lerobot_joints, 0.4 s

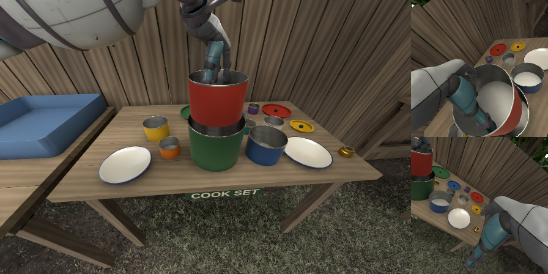R joints -30 78 114 123 98 -98 22, 444 -533 353, 0 0 -100, 100 0 0, 119, tips 21 -14 152, 30 130 154, 6 130 155. L joints 141 31 -78 109 80 -81 51, 698 -64 298, 0 1 -100, -87 49 0, 101, tips 27 21 149, 33 -131 152, 6 -69 154. Torso joints 279. Base. Head -4 39. Camera 264 -6 439, 77 -5 -63, -7 -100 0
{"right_j1.pos": -30.2, "right_j2.pos": 78.1, "right_j3.pos": 114.0, "right_j4.pos": 123.0, "right_j5.pos": 98.3, "right_j6.pos": -97.6, "right_j7.pos": 22.2, "right_grip.pos": 100, "right_thumb_x.pos": 21.3, "right_thumb_y.pos": -13.6, "right_thumb_z.pos": 151.9, "right_index_x.pos": 30.0, "right_index_y.pos": 129.6, "right_index_z.pos": 153.6, "right_middle_x.pos": 5.7, "right_middle_y.pos": 130.2, "right_middle_z.pos": 154.5, "left_j1.pos": 140.9, "left_j2.pos": 30.7, "left_j3.pos": -77.9, "left_j4.pos": 108.7, "left_j5.pos": 79.9, "left_j6.pos": -80.8, "left_j7.pos": 50.6, "left_grip.pos": 85, "left_thumb_x.pos": 27.1, "left_thumb_y.pos": 20.9, "left_thumb_z.pos": 148.9, "left_index_x.pos": 32.6, "left_index_y.pos": -131.5, "left_index_z.pos": 151.7, "left_middle_x.pos": 6.1, "left_middle_y.pos": -68.8, "left_middle_z.pos": 154.4, "t1.pos": 279.4, "forward.pos": 0.0, "left.pos": 0.0, "turn_left.pos": 0.0, "pan.pos": -3.8, "tilt.pos": 39.2}

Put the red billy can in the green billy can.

{"right_j1.pos": -30.2, "right_j2.pos": 78.2, "right_j3.pos": 114.0, "right_j4.pos": 123.0, "right_j5.pos": 98.2, "right_j6.pos": -97.6, "right_j7.pos": 22.3, "right_grip.pos": 100, "right_thumb_x.pos": 21.2, "right_thumb_y.pos": -13.5, "right_thumb_z.pos": 151.9, "right_index_x.pos": 30.0, "right_index_y.pos": 129.5, "right_index_z.pos": 153.6, "right_middle_x.pos": 5.7, "right_middle_y.pos": 130.2, "right_middle_z.pos": 154.5, "left_j1.pos": 139.1, "left_j2.pos": 30.7, "left_j3.pos": -79.4, "left_j4.pos": 111.6, "left_j5.pos": 76.0, "left_j6.pos": -80.4, "left_j7.pos": 53.3, "left_grip.pos": 100, "left_thumb_x.pos": 25.5, "left_thumb_y.pos": 38.0, "left_thumb_z.pos": 140.0, "left_index_x.pos": 33.6, "left_index_y.pos": -147.8, "left_index_z.pos": 144.7, "left_middle_x.pos": 6.0, "left_middle_y.pos": -69.3, "left_middle_z.pos": 154.6, "t1.pos": 279.4, "forward.pos": 0.0, "left.pos": 0.0, "turn_left.pos": 0.0, "pan.pos": -3.8, "tilt.pos": 39.2}
